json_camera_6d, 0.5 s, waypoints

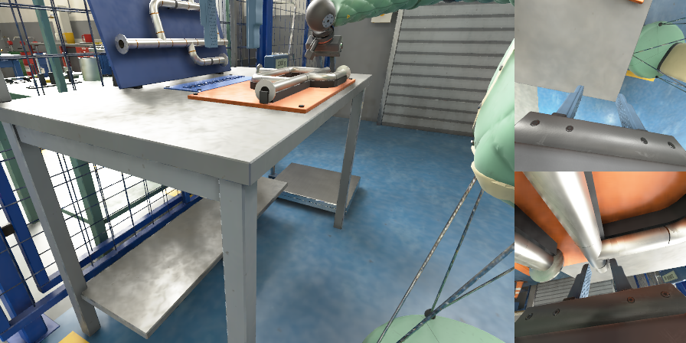R 251 -373 1021, 30 45 84, -88 -20 42, 35. L -37 -188 403, -1 90 43, 88 20 -42, 60. Camera 943, 1 -90 -43
{"right": {"position": [0.251, -0.373, 1.021], "rotation": [-0.360, 0.868, -0.342, -0.885, -0.202, 0.420], "gripper": 0.035}, "left": {"position": [-0.037, -0.188, 0.403], "rotation": [0.470, -0.373, 0.800, 0.883, 0.205, -0.423], "gripper": 0.060}}

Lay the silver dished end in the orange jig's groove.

{"right": {"position": [0.259, -0.441, 0.997], "rotation": [-0.404, 0.798, -0.447, -0.881, -0.208, 0.425], "gripper": 0.060}, "left": {"position": [-0.037, -0.189, 0.403], "rotation": [0.470, -0.373, 0.800, 0.882, 0.205, -0.423], "gripper": 0.060}}
